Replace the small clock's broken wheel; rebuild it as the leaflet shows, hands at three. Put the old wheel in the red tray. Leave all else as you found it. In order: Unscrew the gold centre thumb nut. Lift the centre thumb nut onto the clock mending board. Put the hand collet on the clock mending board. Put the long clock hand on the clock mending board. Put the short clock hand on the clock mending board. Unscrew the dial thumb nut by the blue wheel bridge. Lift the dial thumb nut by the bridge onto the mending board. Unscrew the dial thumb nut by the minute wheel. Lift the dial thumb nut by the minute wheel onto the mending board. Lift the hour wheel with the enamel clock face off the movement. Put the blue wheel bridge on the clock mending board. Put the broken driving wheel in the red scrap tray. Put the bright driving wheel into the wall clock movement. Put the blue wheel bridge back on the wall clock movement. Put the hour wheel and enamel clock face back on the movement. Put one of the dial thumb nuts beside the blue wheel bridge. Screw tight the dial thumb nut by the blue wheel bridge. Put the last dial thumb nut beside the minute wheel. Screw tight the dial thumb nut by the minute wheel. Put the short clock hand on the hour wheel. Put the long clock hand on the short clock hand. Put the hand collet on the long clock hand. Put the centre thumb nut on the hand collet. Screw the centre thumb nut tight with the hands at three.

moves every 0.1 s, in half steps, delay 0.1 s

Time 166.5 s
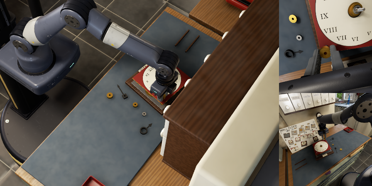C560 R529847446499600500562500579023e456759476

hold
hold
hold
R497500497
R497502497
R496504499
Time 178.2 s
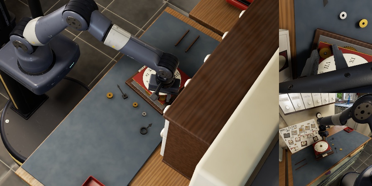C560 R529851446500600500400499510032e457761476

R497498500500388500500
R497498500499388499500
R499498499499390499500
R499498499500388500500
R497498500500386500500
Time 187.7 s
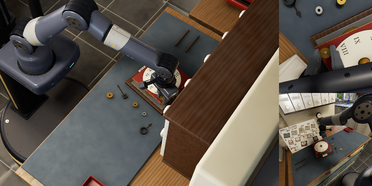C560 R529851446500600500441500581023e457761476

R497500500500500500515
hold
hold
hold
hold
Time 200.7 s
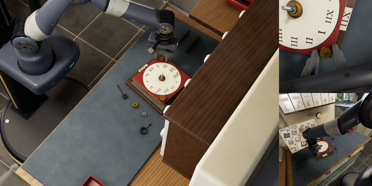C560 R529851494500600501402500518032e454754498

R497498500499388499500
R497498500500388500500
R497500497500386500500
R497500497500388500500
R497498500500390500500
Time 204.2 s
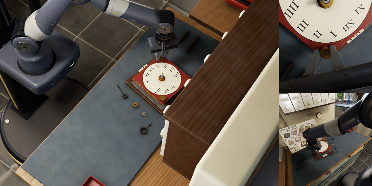C560 R529851494500600500404500471023e454754498

R497498500503612500500
R497498500500614500500
R499498501500612500500
R499498501500614500500
R499498501500604500500
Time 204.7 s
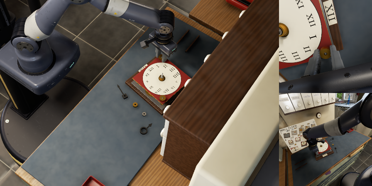C560 R529851494500600500437500578023e454754498

R499498501501566499500
hold
hold
hold
R499498499500500500510
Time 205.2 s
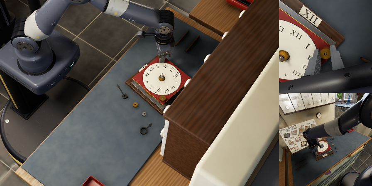C560 R529851494500600500483500599023e454754498

R499498499500500500509
hold
R497498500
R497498500501474499500
R497498500500428500500
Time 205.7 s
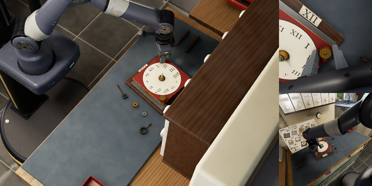C560 R529851494500600500480500598032e454754498

R499498499500398500500
R499500499500388500500
R497498497500388500500
R496498499500386500500
R497498500499388499500
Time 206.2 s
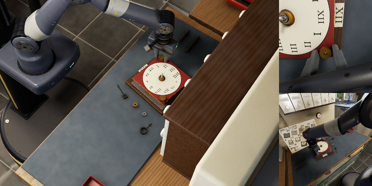C560 R529851494500600500408499539032e454754498

R497498500500388497500
R497498500500386500500
R497498497500388500500
R499498499500386500500
R499498499500388500500
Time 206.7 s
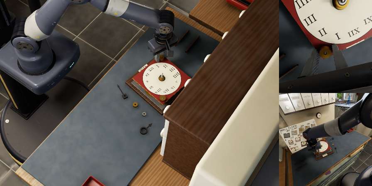C560 R529851494500600501415500447032e454754498

R497500500500388500500
R497500500499388499500
R497498500499386499500
R499496499500386500500
R497498497500388500500
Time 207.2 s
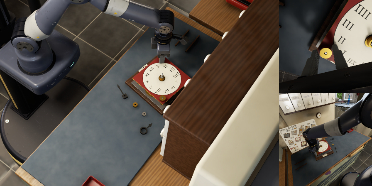C560 R529851495500600500517500402032e454754498

R497500497500388500500
R497498500499386499500
R497498500499388499500
R497498500500388500500
R499498499500386500500
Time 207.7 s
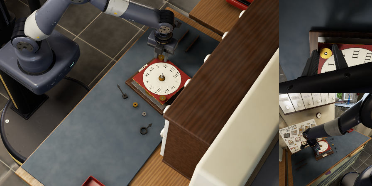C560 R529851494500600500590500457032e454754498

R499498499500414500486
R497498497500460500500
hold
hold
R497498500501526499500
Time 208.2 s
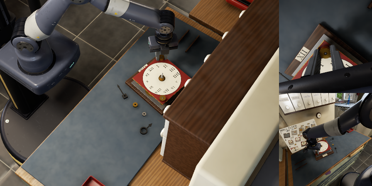C560 R529851494499600501598501517023e454754498

R497498500500570500493
R497498500500602500504
R497498500500614500500
R497498500500612500500
R496498499500612500500
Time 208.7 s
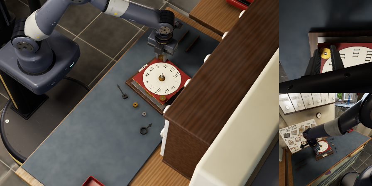C560 R529851494500600501582500443023e454754498

R496498499500612500500
R496498499501612501500
R497498500501614501500
R497498500500612500500
R497498500500612500500
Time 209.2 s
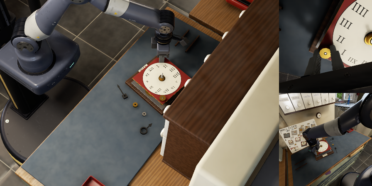C560 R529851494500600500490500401023e454754498

R497498500501614499500
R497498500501614499500
R497498500503612500500
R497498500503614500500
R497498500501614499500
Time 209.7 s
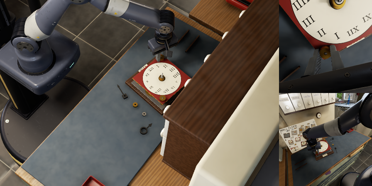C560 R529851494500600500408500462023e454754498

R497498500500612500500
R497498500500612500500
R497498500501612499500
R497498500501612499500
R497498500501614501500
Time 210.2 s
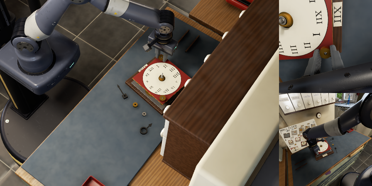C560 R529851494500600500422500563023e454754498

R497498500501612501500
R497498500501588499500
R497498500501544499500
hold
hold
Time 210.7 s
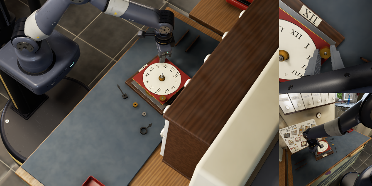C560 R529851494500600500482500598023e454754498

R497498500500500500510
R497498500500500500509
hold
hold
R497498497500492500500
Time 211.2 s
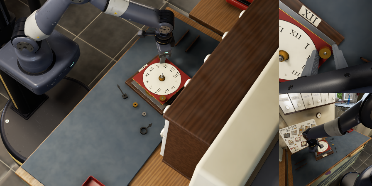C560 R529851495500600500483500599032e454754498

R497498497500452500500
R499498499500410500500
R497498500500392500500
R497500500500388500500
R499498499500386500500
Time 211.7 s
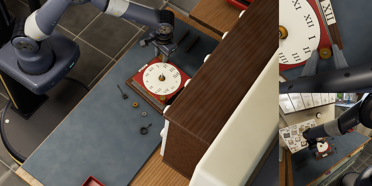C560 R529851494500600500426500567032e454754498

R499498499500386500500
R496498499501388499500
R497498500501388499500
R499498499499388499500
R499500499499386499500
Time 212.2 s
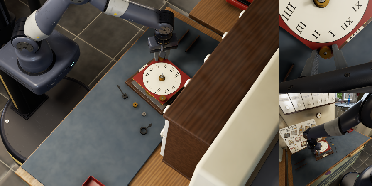C560 R529851494500600501406500466032e454754498

R497498500500388500500
R496498499500386500500
R499498499500388500500
R499498499499386499500
R497498500499386499500
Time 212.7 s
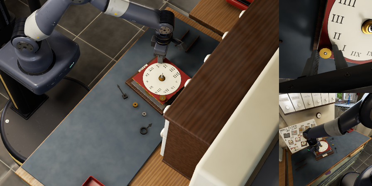C560 R529851494500600501474501403032e454754498

R496498499500386500500
R497498497500388500500
R499500499499388499500
R497498500499386499500
R497498500500386500500
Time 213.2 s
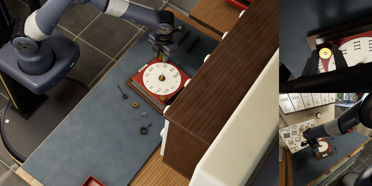C560 R529852494500600500579500439032e454754498

R499498499500388500500
R499498499499394499486
R497498500499434499500
R497498500500478500500
hold
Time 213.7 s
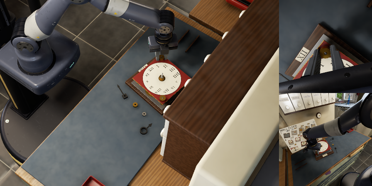C560 R529851494500600500599500517023e454754498

R497498500500508500500
R497498500500550500493
R497498500500592500504
R497498500500610500500
R497498500501614499500
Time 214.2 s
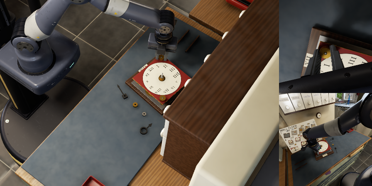C560 R529851494500600500598500482023e454754498

R497498500501616499500
R497498500503618500500
R497498500501616501500
R497500500501614501500
R497498500503614500500
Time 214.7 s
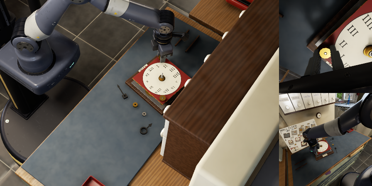C560 R529851494500600500519500402023e454754498

R499498499501614499500
R499498499501614499500
R497498500503616500500
R497498500503618500500
R497498500500616500500
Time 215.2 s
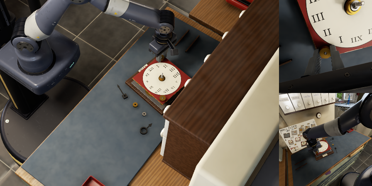C560 R529852494500600500421500438023e454754498

R499498499500614500500
R499498499501616499500
R497498497501616499500
R496498499501606499500
R496498499500568500500
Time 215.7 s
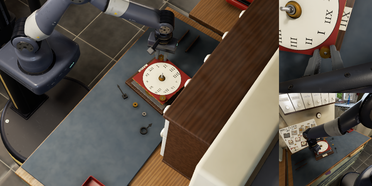C560 R529852494500600500408500540023e454754498

hold
R497498500500504500500
hold
R496498499500502500515
hold
R499498499
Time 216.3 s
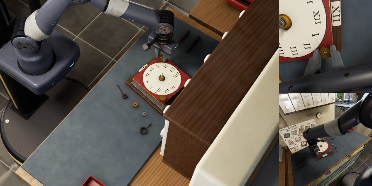C560 R529852494500600500418500557025e454754498

hold
hold
hold
R496478499500490500506
R495456493500478500500
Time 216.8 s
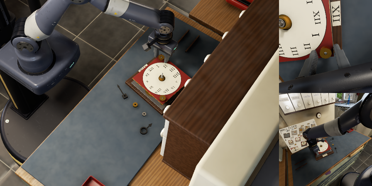C560 R529852494500600500418500558038e454754498

R492446471500452500500
R485448445500428500500
R478466420500418500500
R474486406500416500500
R474498401500414500500
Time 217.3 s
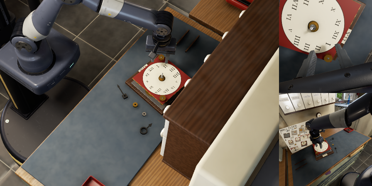C560 R526840481500600500400500503044e449750494

R474498401500414500500
R473498402499416499500
R473498402499416499500
R474498401497416500500
R474500403499416501500
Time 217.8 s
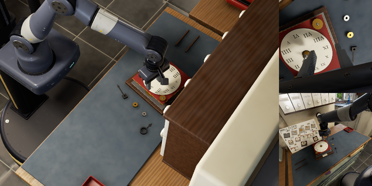C560 R519840454501600501429501430044e446750483

R473504402499414501500
R473510402499414499500
R476524408499416499500
R478540415499416499500
R481560434499416501500
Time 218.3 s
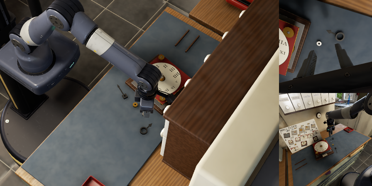C560 R513844427500600501501501400044e446754470

R487572455497416500500
R493564475499414499500
R495544490499422499500
R497522497499452499500
R497506500500484500500
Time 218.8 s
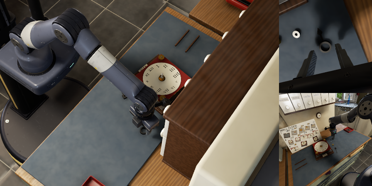C560 R511860418500600501569500427044e450762462

hold
R499498501
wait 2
R499498501
R499496501
hold
R499498501
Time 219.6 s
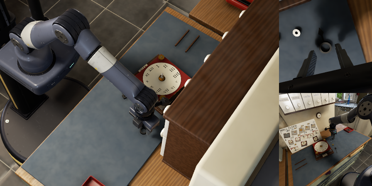C560 R511860418500600501571501429044e450762462

hold
hold
R497510500
R497522500
R497524500
R497518500
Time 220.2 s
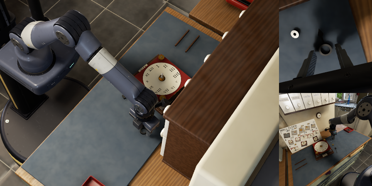C560 R511863419500600501571501429044e451763461

R497510500
hold
hold
R499498501500500500480
hold
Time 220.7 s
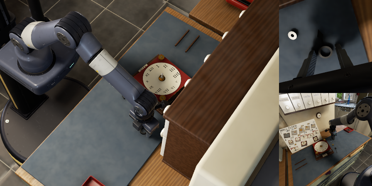C560 R511865418500600501571501429044e452764461

hold
hold
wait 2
R497494500500500500493
R497476500500500500504
R497462500
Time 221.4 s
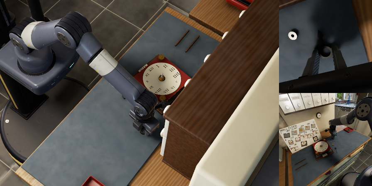C560 R511865419500600501571501429029e452764461

R499470501
hold
hold
hold
R497498500
